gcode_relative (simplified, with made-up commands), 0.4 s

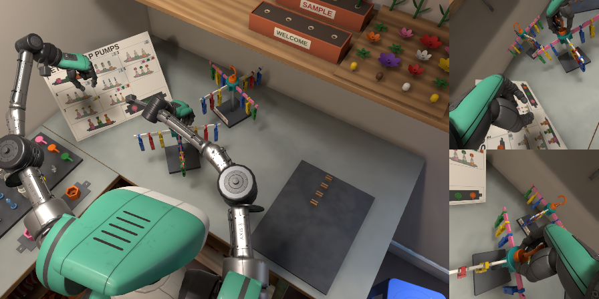R 585 185 206, 1 0 -100, 99 -10 1, 22, tips 15 30 124, 21 67 125, 4 65 125, -13 61 121, -28 63 110. L 576 499 291, 0 0 -100, -71 71 -1, 9, tips 15 -30 124, 15 -65 126, 7 -43 74, -10 -41 66, -22 -39 60. Base. Camera -103 -246 1181, 54 20 -82, 35 -94 0

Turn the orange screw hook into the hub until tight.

T1 G91 G1 X0.0 Y0.0 Z0.0 A0.0 B0.0 C0.0 S6.8
T1 M100 (index) -0.2 -0.9 -0.4
